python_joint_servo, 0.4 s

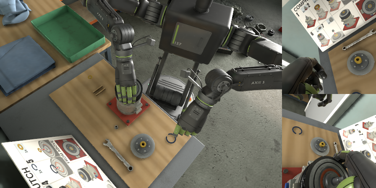R joints 133 53 -117 118 97 -57 32, 443 -164 162, -2 -4 -100, 85 53 -4, 96, tips 16 -8 123, 22 113 119, 5 114 119, -12 112 119, -28 109 99. L joints 121 33 -107 102 84 -63 58, 522 80 164, 1 0 -100, -97 26 -1, 34, tips 16 -13 110, 15 -80 111, 6 -43 75, -10 -40 66, -22 -39 59. Torso joints 280. Camera 811 -13 799, -49 -13 -86, -37 93 7
right.servo_j([2.314, 0.933, -2.040, 2.060, 1.690, -0.986, 0.551])
right.gripper.move(0.096)
right.move_thumb(0.016, -0.008, 0.123)
right.move_index(0.022, 0.113, 0.119)
right.move_middle(0.005, 0.114, 0.119)
right.move_ring(-0.012, 0.112, 0.119)
right.move_little(-0.028, 0.109, 0.099)
left.servo_j([2.105, 0.584, -1.871, 1.787, 1.461, -1.094, 1.013])
left.gripper.move(0.034)
left.move_thumb(0.016, -0.013, 0.110)
left.move_index(0.015, -0.080, 0.111)
left.move_middle(0.006, -0.043, 0.075)
left.move_ring(-0.010, -0.040, 0.066)
left.move_little(-0.022, -0.039, 0.059)
torso.move(0.280)

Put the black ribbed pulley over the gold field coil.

right.servo_j([2.314, 0.929, -2.031, 2.048, 1.710, -1.003, 0.538])
right.gripper.move(0.092)
right.move_thumb(0.018, 0.041, 0.121)
right.move_index(0.020, 0.078, 0.125)
right.move_middle(0.005, 0.098, 0.122)
right.move_little(-0.028, 0.110, 0.098)
left.servo_j([2.105, 0.584, -1.871, 1.787, 1.462, -1.095, 1.013])
left.move_thumb(0.015, -0.013, 0.110)
